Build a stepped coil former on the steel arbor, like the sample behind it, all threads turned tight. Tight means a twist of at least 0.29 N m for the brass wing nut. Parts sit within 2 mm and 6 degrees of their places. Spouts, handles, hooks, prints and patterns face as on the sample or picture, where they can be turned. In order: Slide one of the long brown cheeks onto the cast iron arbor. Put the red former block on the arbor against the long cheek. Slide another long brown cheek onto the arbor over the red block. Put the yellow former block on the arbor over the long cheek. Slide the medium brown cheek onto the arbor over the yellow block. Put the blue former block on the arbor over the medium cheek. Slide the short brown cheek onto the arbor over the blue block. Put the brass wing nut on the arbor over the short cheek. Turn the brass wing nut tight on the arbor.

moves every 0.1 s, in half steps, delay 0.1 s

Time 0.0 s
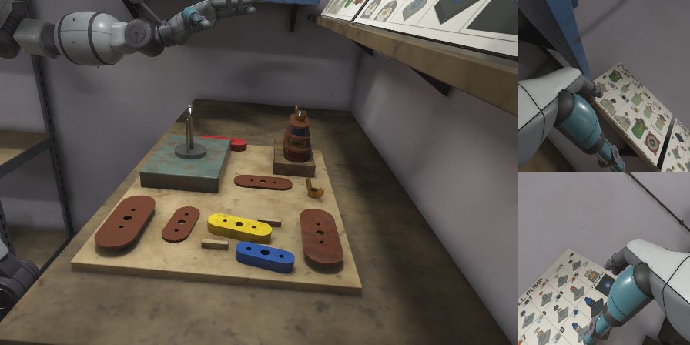C526 R495485319592503538538485409119t521486652i530630654m506630655e352559287 L481509481569493428434534433119t521513652i530370654m506370654e317533523

hold
R501504502498498501500t500503501i500497501m500496500
R505510505495496505500t500507501i500493501m500493500
R512522511490494508500t500510501i500490501m500490500
R519532517485490513500t500510500i500490500m500490500
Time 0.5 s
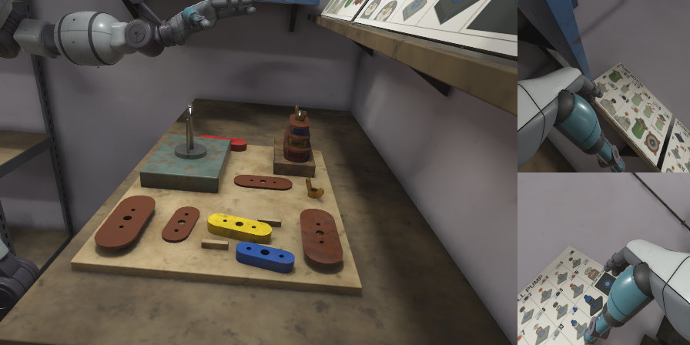C526 R496487320591507540541483410108t522494653i530621655m506623654e353557284 L481509481569493428434534433119t521513652i530370654m506370654e317533523

R524542522479488518500t500510500i500491500m500489500e513464435
R526546522475486521500t500510500i500491500m500490500e522454425
R527552525474484523500t500506500i500490500m500489500e528450426
R529554527474484523500t500505500i500497500m500495500e533450432
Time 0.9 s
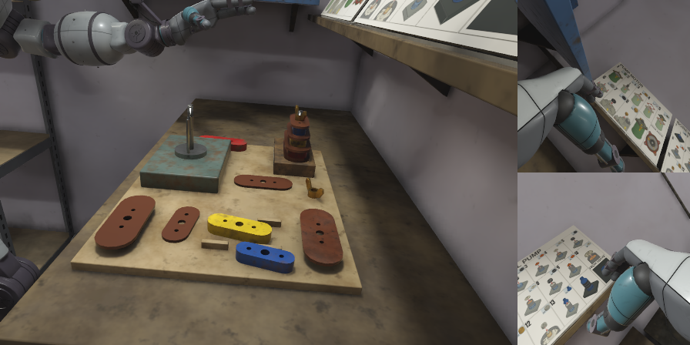C526 R501498326585527546552475418083t522506653i530609655m506609654e357549270 L481510481569493428434534433119t521513652i530370654m506370654e317533523

R528552529472484522500t500505500i500497500m500496500
R528552529472482522500t500501500i500500499m500499500
R528552529474482523500t500510500i500493500m500496500
R530552528474484523500t500501500i500499500m500499500
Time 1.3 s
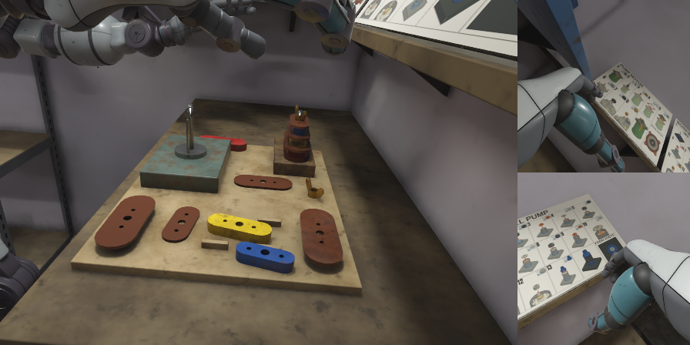C526 R507510332573548548566470431075t522510653i530605654m506605655e365540260 L481510481569493428434534433119t521513652i530370654m506370654e317533523

R530552528474484523500t500505500i500496500m500498500e557456468
R530552530474484523500t500497500i500502500m500501500e560458473
R530550530474482523500t500498500
R530554532474482523500
